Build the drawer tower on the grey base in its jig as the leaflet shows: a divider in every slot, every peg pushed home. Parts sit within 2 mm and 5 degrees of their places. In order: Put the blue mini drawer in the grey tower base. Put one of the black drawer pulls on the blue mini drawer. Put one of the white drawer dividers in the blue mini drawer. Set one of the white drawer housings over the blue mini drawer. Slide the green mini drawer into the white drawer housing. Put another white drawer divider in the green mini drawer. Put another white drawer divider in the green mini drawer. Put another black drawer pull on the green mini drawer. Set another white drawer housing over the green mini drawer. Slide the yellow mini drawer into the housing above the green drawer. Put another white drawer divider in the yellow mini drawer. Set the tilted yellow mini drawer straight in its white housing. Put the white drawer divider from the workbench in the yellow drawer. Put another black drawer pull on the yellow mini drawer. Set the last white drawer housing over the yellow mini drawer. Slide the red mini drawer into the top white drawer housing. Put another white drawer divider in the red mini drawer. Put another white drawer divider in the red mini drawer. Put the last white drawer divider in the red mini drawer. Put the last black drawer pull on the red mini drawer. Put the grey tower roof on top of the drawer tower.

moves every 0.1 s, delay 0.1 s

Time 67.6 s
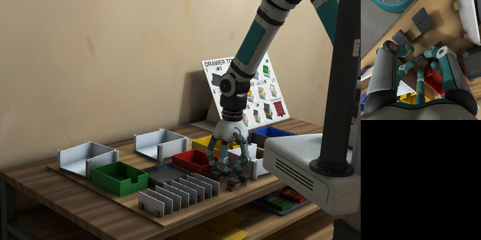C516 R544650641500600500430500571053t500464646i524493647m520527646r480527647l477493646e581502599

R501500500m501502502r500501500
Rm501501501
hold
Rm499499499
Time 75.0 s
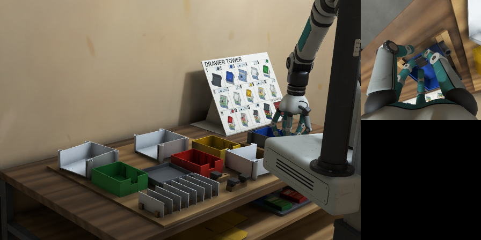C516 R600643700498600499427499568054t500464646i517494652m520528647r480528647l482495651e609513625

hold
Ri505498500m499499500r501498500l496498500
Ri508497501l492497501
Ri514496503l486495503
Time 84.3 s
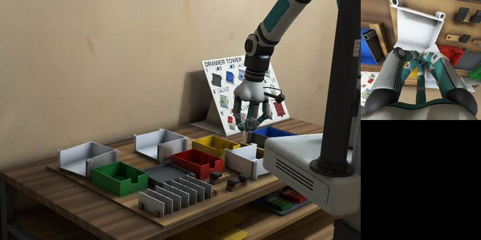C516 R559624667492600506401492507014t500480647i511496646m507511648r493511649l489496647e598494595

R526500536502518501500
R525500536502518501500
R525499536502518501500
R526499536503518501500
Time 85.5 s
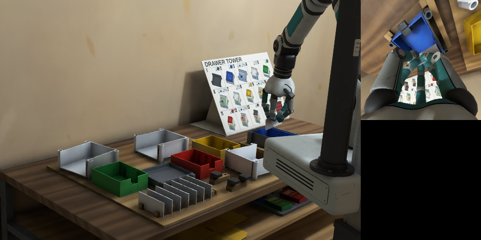C516 R588629712497599517428486568014t500480647i511496646m507511648r493511649l489496647e605508619

R501501499501500500500
hold
hold
hold
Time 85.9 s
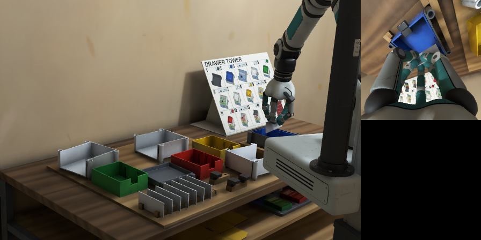C516 R589631712497598517428486568014t500480647i511496646m507511648r493511649l489496647e605509620

R500500500
R500503500501499499500
R501504499
R501505499
R501504499
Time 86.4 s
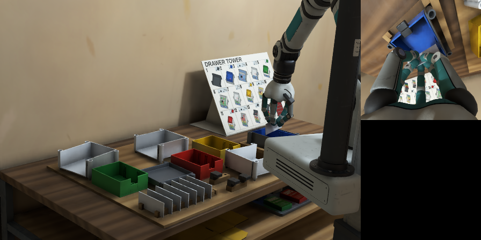C516 R589633713498598518427486567014t500480647i511496646m507511648r493511649l489496647e604509621

R499502498
R498501497
R499501498498500502500
R502503500496500504500
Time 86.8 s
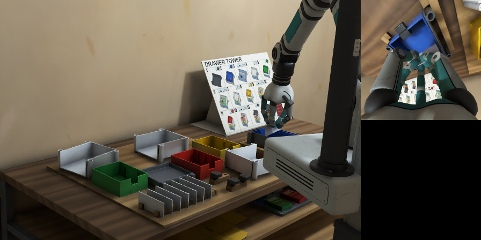C516 R588634712497598518427486567014t500480647i511496646m507511648r493511649l489496647e604510621

R503504502495500505500
R503503502496500505500
R503503501497500503500
R502504500
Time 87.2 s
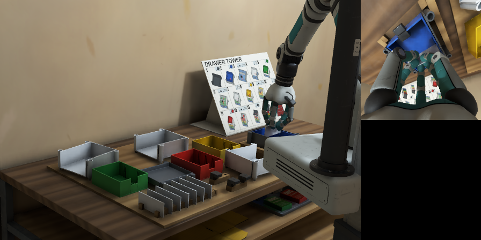C516 R589636713491599511428486568014t500480647i511496646m507511648r493511649l489496647e606513624

R501505500
R501505499
R501505499
R501505499
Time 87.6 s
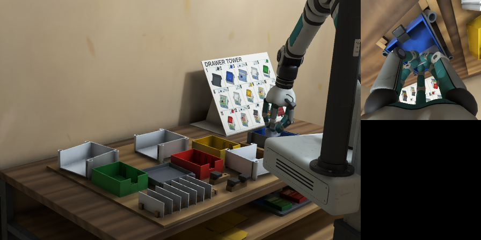C516 R589638713491599510428486568015t500480647i511497646m507511648r493511649l489496646e606514626

R501505499
R501504499
R501504499
R501505500
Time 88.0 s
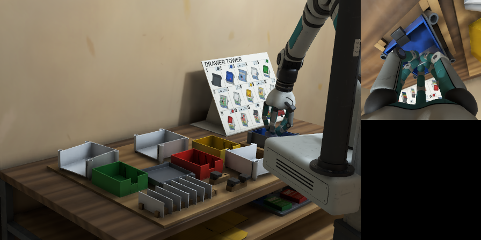C516 R589641713491599510428486568015t500480647i511497646m507511648r493511649l489496646e606515627

R501505500
R501505499
R501505499
R501504499
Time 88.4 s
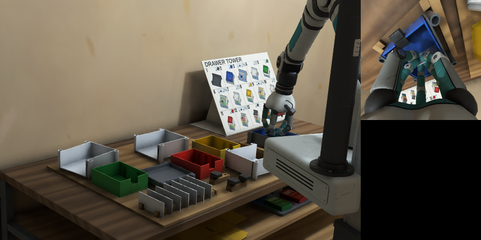C516 R589644713491599510428486568015t500480647i511497646m507511649r493511649l489496646e606516628

R500504499
hold
hold
R501501499
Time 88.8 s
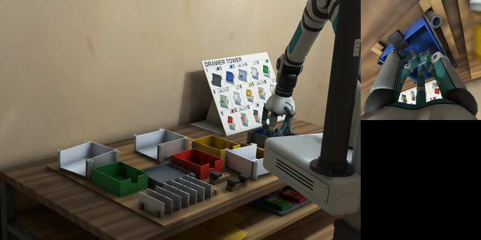C516 R589645713491599510428486568015t500480647i510497646m507511648r493511649l489496646e606517629

hold
Ri501500501m497495497r502495498l499500500
Rm499498499r501498499
Ri500501500m500501500r500501500l500501500
Rt500499500i500501499l500501500
Rt500498500i501501499m501501500r499501500l499501500
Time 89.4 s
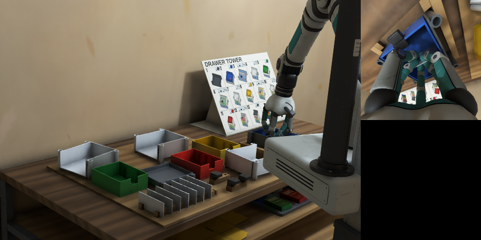C516 R589645713491599511428486568015t500480647i511496646m507512649r493511649l489495646e606517629

Rt500498500i502500500l498500500
Rt500497500i504499500m502502499r498502499l496500500
Rt500494500i509498501m505505499r496505499l491498500
Rt500492500i513496501m508509498r493509498l486496500
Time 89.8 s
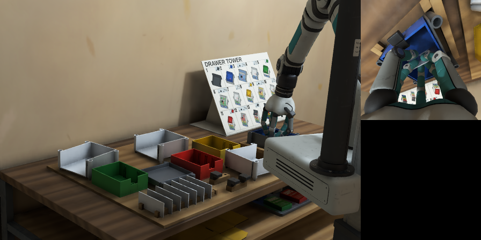C516 R589646713491599510428486568021t500476647i513495645m508514648r491513649l487495646e606517629

Rt500493500i511496501m508509499r492509499
Rt500495500r495506499l493498501
Rt500497500m502503500l497499501
Ri504500501l497499501
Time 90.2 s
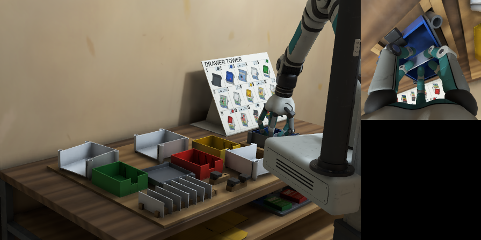C516 R589645713491599510428486568041t500469646i523492646m516523647r484522647l476492646e606517629

hold
R501498500i505500501l496500501
R501491500i505500501m500499500
R500481499i505499501l495500501
R494469495500504500500t500502500i502499501l498500501
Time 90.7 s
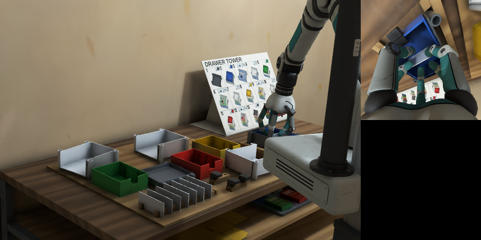C516 R589643713491599510428486568042t500468646i527492646m516522647r484522647l474492647e606517628

R487462490499508500500t500503500i499500500l501500500
R474472483498511500500t500503500
R462489474498513500500t500503500
R456499471498513501500
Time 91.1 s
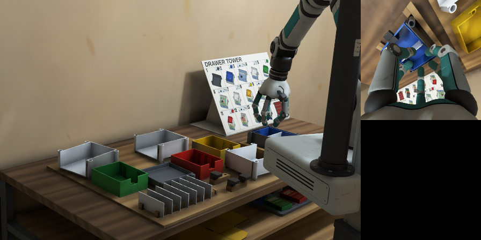C516 R580631707492599510438487578040t500471646i527491647m516522647r484523647l473492647e604509621

R455500471498513501500
R455501472498514501500
R455500474498514501500
R454500477498513501500
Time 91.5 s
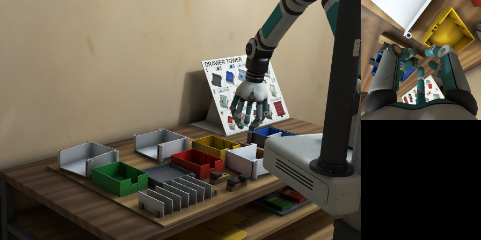C516 R560631694493599509456489589039t500472646i527492647m516522647r484523647l474492647e595506614

R452500479498513502500
R451500480498514502500
R451499482498514502500
R451499483498514502500
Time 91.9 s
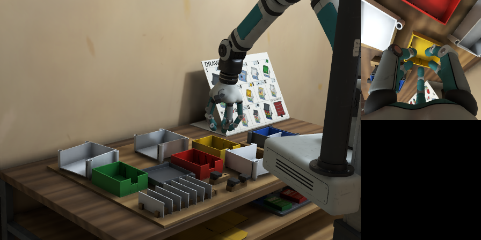C516 R538631685494600507476491597039t500472646i527492647m516522647r484523647l474492647e586507611

R451499484498514502500
R451500484498513502500
R451499484499513502500
R451499484499513502500
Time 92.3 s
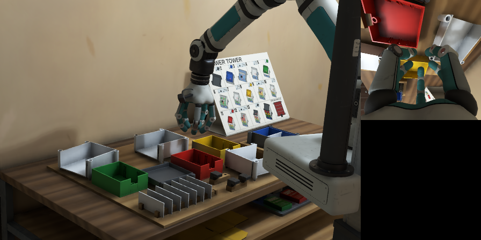C516 R515632678493600506497494600039t500472646i527492647m516522647r484523647l474492647e576511610

R450499484499514502500
R450499484499514502500
R451499484499513503500
R451499484499513503500
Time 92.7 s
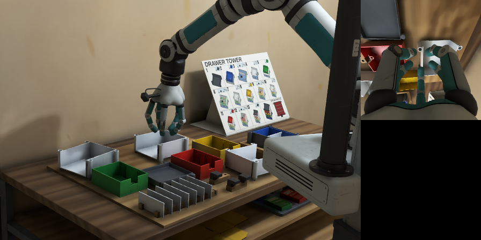C516 R492632670492600506519495598039t500472646i527492647m516522647r484523647l474492647e565518608

R451498484499514503500
R451499484499514503500
R451499484500513502500
R451499483500513502500
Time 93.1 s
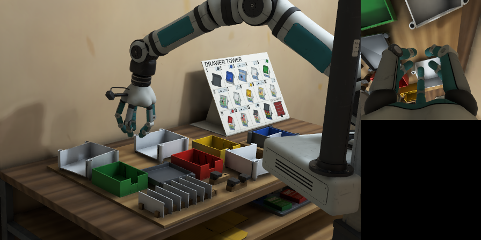C516 R469632663491599506540498592039t500472646i527492647m516522647r484523647l474492647e554527606

R451499483500513503500
R456500486500511503500
R463501488500509502500
R475504492500505502500
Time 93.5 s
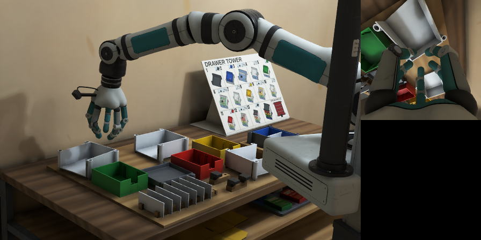C516 R448632657489599508556499583039t500472646i527492647m516522647r484523647l474492647e543543603

R487507495
R496505497500500501500
hold
hold
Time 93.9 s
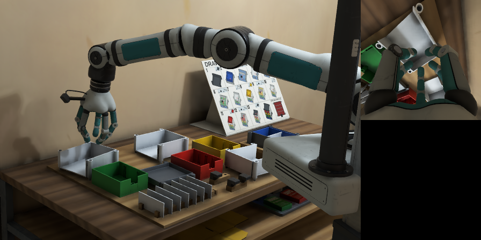C516 R442635655489599508558500581039t500472646i527492647m516522647r484523647l474492647e539554602

hold
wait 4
Rt500491500i509497499m503504500r497504500l492497499
Ri517494504l484494504
Ri517494504l483494504
